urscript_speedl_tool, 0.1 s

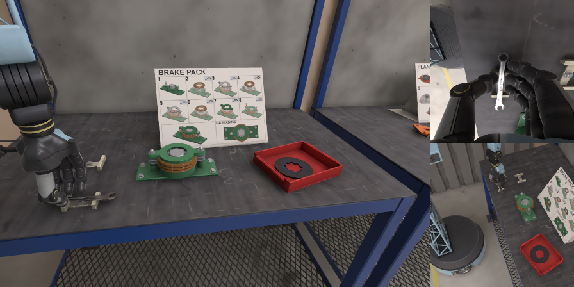R -362 406 451, -1 100 6, -17 -6 98, 15, tips 0 -20 176, 30 19 179, 0 18 178, -30 18 178. Base. Camera 447, 2 49 87, 100 -4 0

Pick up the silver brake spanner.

speedl(in_tool([-0.007, 0.001, 0.000, 0.00, 0.00, 0.00]), a=5)
rq_move(227)
set_thumb([0.000, 0.000, 0.000])
set_index([0.000, 0.010, 0.000])
set_middle([0.000, 0.009, 0.000])
set_ring([0.000, 0.009, 0.000])
set_base([0.000, 0.000, 0.00])
